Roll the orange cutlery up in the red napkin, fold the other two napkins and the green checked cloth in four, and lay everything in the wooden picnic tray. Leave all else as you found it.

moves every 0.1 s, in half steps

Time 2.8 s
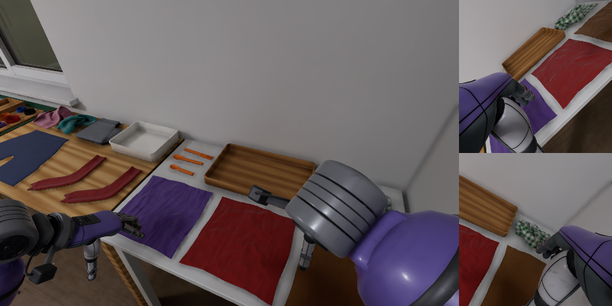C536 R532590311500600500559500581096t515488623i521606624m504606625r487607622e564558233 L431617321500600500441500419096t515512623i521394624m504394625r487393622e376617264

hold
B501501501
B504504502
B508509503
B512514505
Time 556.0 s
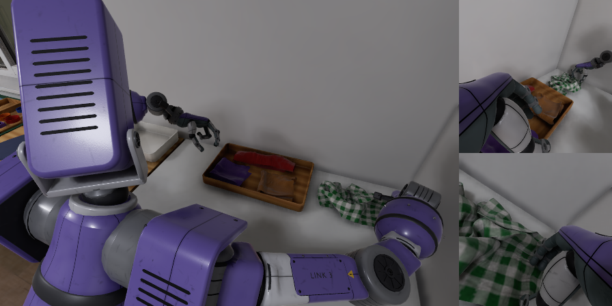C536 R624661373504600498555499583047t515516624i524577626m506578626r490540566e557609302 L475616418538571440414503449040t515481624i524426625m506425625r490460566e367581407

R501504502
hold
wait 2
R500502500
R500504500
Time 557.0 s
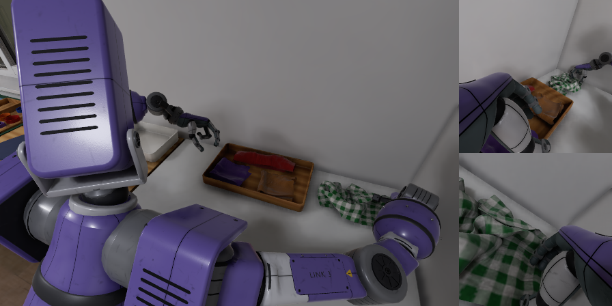C536 R624663373504600498555499583047t515516624i524577626m506578626r490540566e557610303 L475616418538571440414503449040t515481624i524426625m506425625r490460566e367581407

hold
R500504500t500501501
hold
Ri500500499
Rt500503500i500496500m500497500
R500506500t500506500i500495500m500495500
Ri500495500m500495500
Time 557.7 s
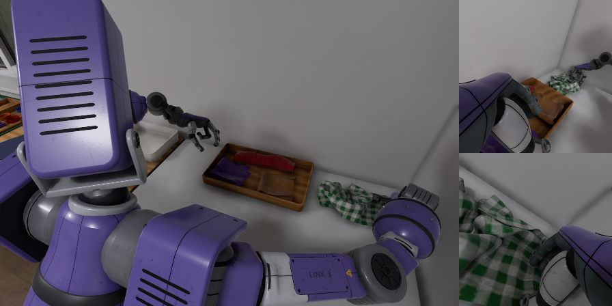C536 R624663373504600498555499583043t515517625i524574626m506575626r490540566e557610303 L475616418538571440414503449040t515481624i524426625m506425625r490460566e367581407

Rt500506500i500494500m500495500
Rt500506500i500495500m500495500
Rt500506499i500495500m500495500
Rt500507499i500494500m500494500
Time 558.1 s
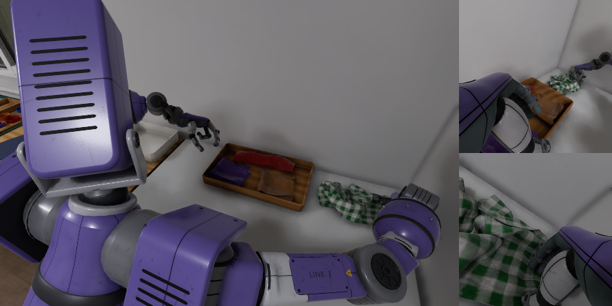C536 R624663373504600498555499583031t515522625i524568626m506568626r490540566e557610303 L475616418538571440414503449040t515481624i524426625m506425625r490460566e367581407

Rt500507500i500494500m500494500
Ri500494500m500494500
Rt501505500i500494500m500494500
Rt501506500i500494500m500494500
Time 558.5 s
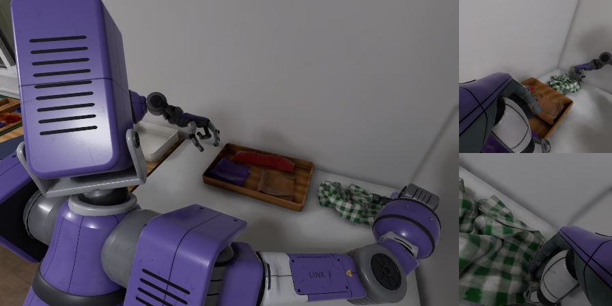C536 R624663373504600498555499583018t514528625i524561626m506561626r490540566e557610303 L475616418538571440414503449040t515481624i524426625m506425625r490460566e367581407

Rt501506500i500493500m500494500
Rt500506500i500493500m500494500
Rt500507499i500493499m500494499
Rt500507499i500492498m500494499
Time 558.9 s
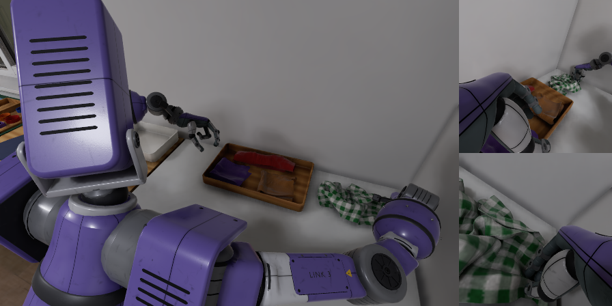C536 R624663373505600498555499583005t515533625i524554626m506553626r490540566e557610303 L475616418538571440414503449040t515481624i524426625m506425625r490460566e367581407

Rt500507499i500493498m500494499
Rt501502500i499495499m500495500
Rt501507499i498498500m500498499
Rt502514496i497495498m499495497r500500498
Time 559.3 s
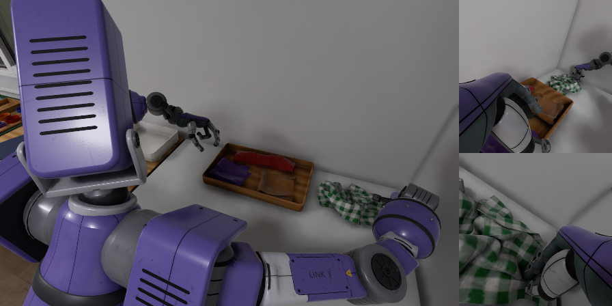C536 R624663373505600498555499583001t514534625i524550626m506550626r490540566e557610303 L475616418538571440414503449040t515481624i524426625m506425625r490460566e367581407

Rt502521493i497491497m499491495r500500497
Rt503522492i498491496r500500497
Rr500500497
Ri497492497r500500497
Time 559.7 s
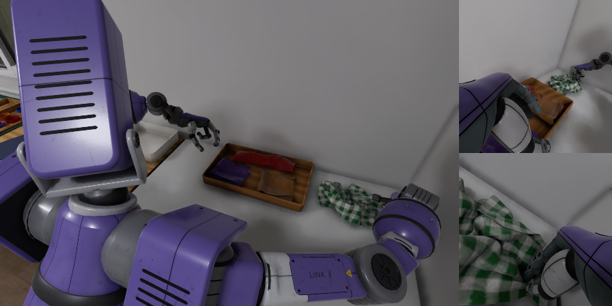C536 R624663373505600498555499583000t514536625i525547625m506549625r490540562e557610303 L475616418538571440414503449040t515481624i524426625m506425625r490460566e367581407

Rr500500497
Rr500500497
Rt503521493m499492496r500501497
hold
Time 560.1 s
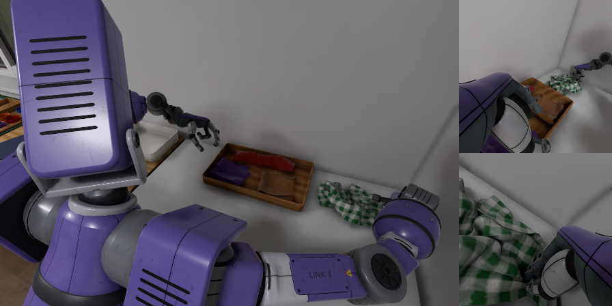C536 R624663373505600498555499583000t514536625i524548625m506549625r490541558e557610303 L475616418538571440414503449040t515481624i524426625m506425625r490460566e367581407

Rr500501498
Rr500501498
hold
Rr499501499
hold
Rr500501500
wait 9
R500506500
R498504501
